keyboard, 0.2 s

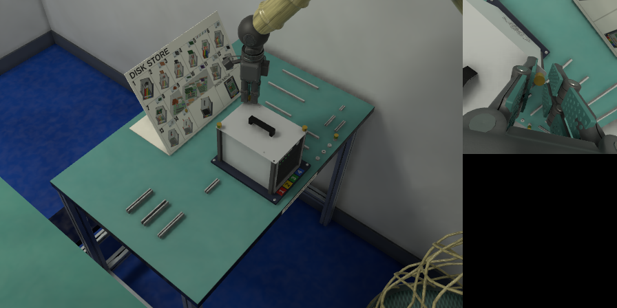R 60 999 1065, -1 100 0, 22 0 98, 19. Base. Camera 1187, 0 77 64, 100 0 0

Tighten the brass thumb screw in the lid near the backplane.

> d1 w1 q11
